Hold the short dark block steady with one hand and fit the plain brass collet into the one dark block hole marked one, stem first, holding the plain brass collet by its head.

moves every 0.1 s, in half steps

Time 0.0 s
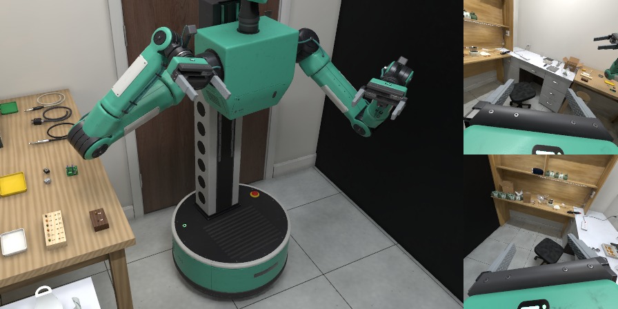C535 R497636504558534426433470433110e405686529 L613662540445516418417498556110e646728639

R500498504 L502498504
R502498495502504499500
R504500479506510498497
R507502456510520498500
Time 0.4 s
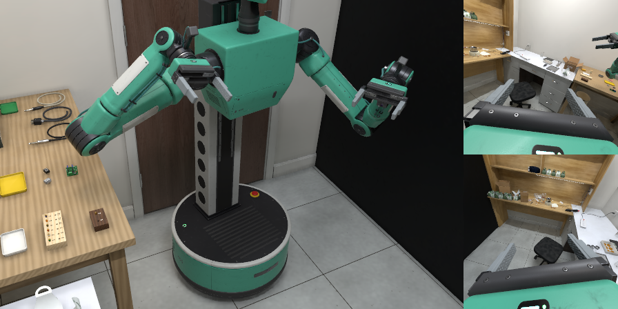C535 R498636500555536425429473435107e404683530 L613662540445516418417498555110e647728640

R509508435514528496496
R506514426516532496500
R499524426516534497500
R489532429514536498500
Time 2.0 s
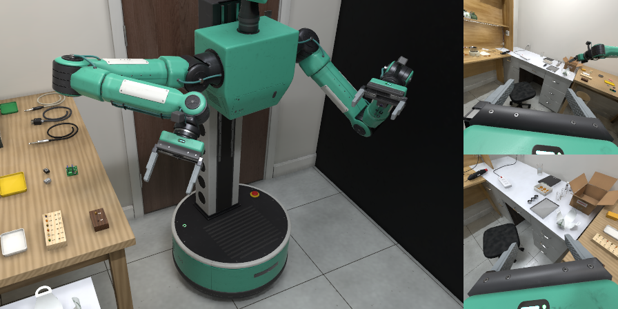C535 R468681467470560426405484525099e397640539 L613662540445516418417498556110e647728640

R438558522499536503496
R437554527497536503500e501504497
R437552531494536502500e505478502
R437550535494536501500e503484503
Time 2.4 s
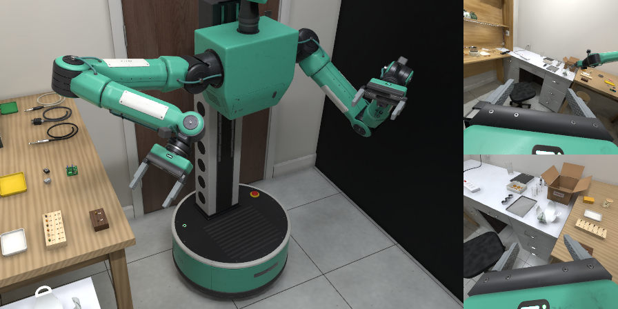C535 R455694472451558435415484550095e397641539 L613662540445516418417498556110e647728639

R439548537492536501500e499504498
R438548539491536499500
R439548541490536498496
R439544545490536496500
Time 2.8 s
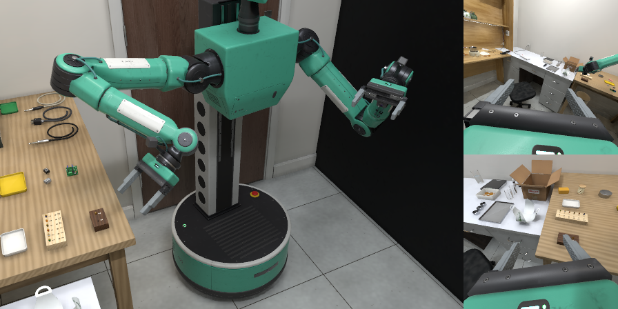C535 R441705480435554446432490572091e396640540 L613662540445516418417498556110e647728640

R442542547490536496500
R447536544490534496500
R454530541490530498500
R465524535492522497500
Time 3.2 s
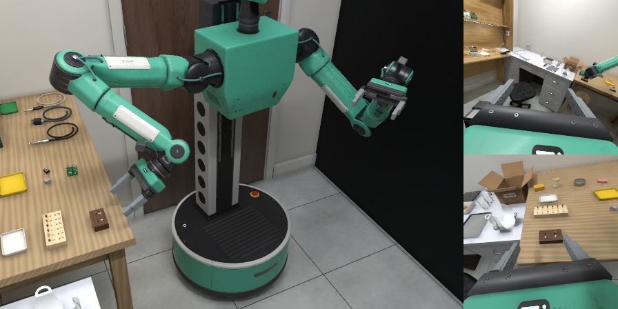C535 R430713489426553459450498587091e396639541 L613662540445516418417498556110e647728640

R476516525494514496500
R485506515497510497500
R493502509
hold
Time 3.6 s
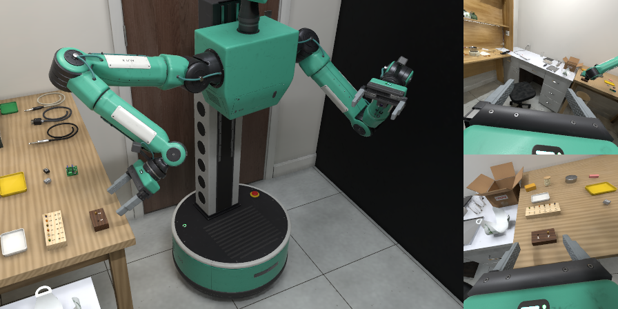C535 R427715491424553462456500590091e396637542 L613662540445516418417498556110e647728640

hold
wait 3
R500494504
hold
hold
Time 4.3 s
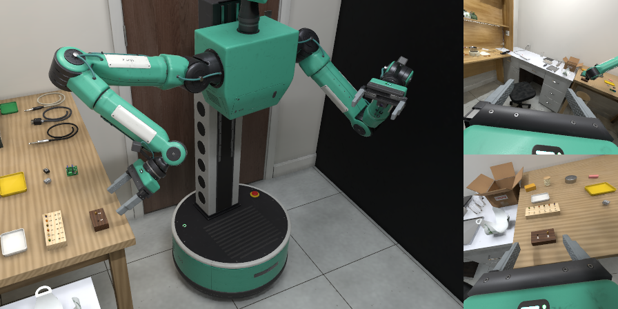C535 R427715492424553462455500590091e396637542 L613662540445516418417498556110e647728640

hold
R494504502
R488512498
R479522496
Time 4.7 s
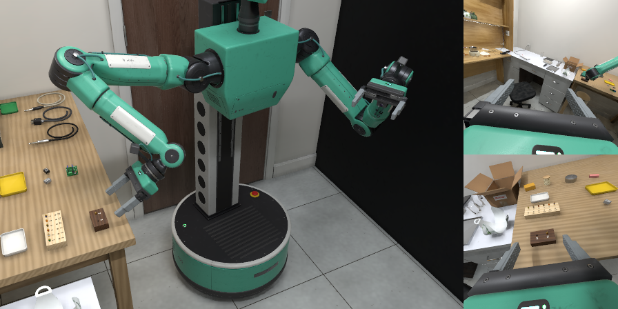C535 R426716491424553462456500590091e396637542 L613662540445516418417498556110e647728640

R473530494
R470532491500502500500
R472532490
R475526491
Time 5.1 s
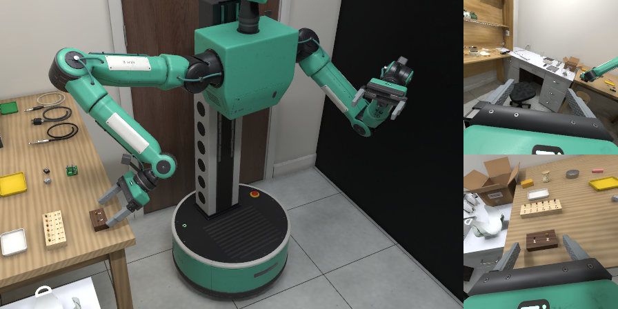C535 R419724488424553463456500590091e396637542 L613662540445516418417498556110e647728640

R481520495
R486512497
R493508499
hold
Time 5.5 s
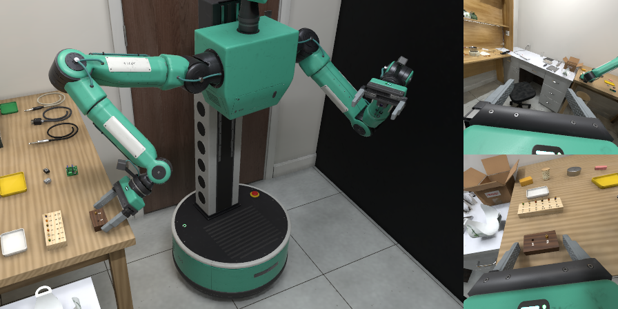C535 R417727487424553463456500590091e396638541 L613662540445516418417498556110e647728640

R499498503
R499496503500500500460
R499496503500500500460
R501498502500500500460
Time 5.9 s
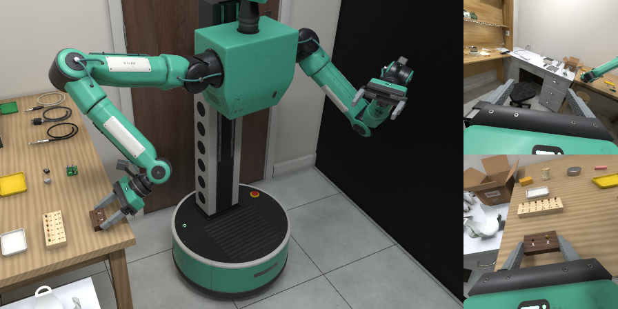C535 R416727487424553463456500590070e396638541 L613662540445516418417498556110e647728640

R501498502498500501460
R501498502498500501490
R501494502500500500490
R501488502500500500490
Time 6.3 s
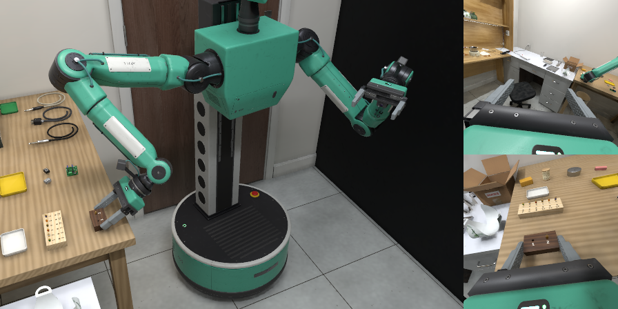C535 R417727487424553463456500590070e396638541 L613662540445516418417498555110e647728640

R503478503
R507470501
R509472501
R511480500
